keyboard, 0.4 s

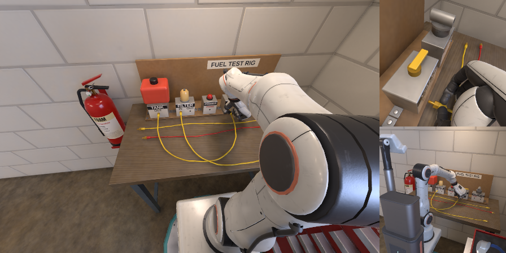R 235 503 569, -22 92 31, 97 20 9, 0, tips 24 53 155, 27 78 158, 9 64 88, -14 62 78, -32 60 71. Base. Camera 1408, 0 73 68, 100 0 0

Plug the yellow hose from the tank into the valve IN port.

> a2 r1 w10 k3 e1 thumb 2 11 -8 index 2 -10 -9
